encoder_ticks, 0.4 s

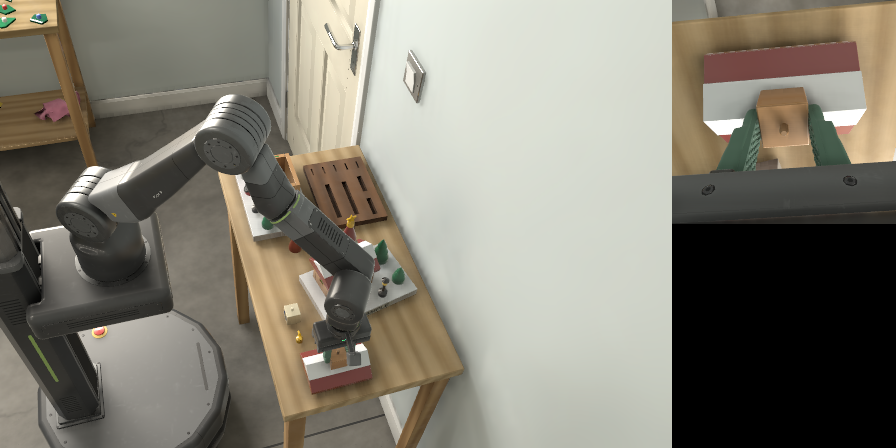R joints 33 54 78 0 49 56, 488 -358 67, -1 1 -100, -100 0 1, 37. Torso joints 471. Base. Camera 210 -938 1273, 24 59 -77, 95 -30 7
2427,2657,2932,2050,2607,2689,37,471,0,0,2048

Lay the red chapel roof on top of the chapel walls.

2415,2545,2933,2051,2712,2667,29,471,0,0,2048
